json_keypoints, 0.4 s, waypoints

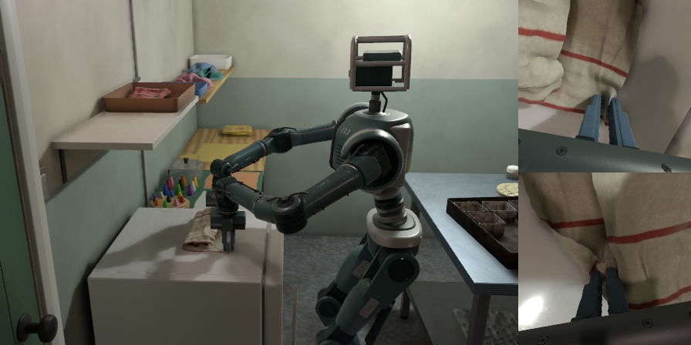R 541 17 14, 0 0 -100, 99 15 0, 9. L 485 199 13, 0 0 -100, -100 -8 0, 12. Base. Camera 203 1672 773, 12 -94 -32, -99 -12 0
{"right": {"points": [541.2, 16.7, 133.6, 527.3, 14.6, 13.6, 555.6, 18.8, 13.6]}, "left": {"points": [484.7, 199.2, 133.1, 468.9, 198.0, 13.1, 500.8, 200.6, 13.1]}, "base": [0.0, 0.0, 0.000]}

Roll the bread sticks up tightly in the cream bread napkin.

{"right": {"points": [538.4, 15.4, 130.6, 526.4, 13.7, 10.6, 550.6, 17.3, 10.6]}, "left": {"points": [489.6, 199.9, 131.1, 475.0, 199.1, 11.2, 502.2, 201.2, 11.0]}}
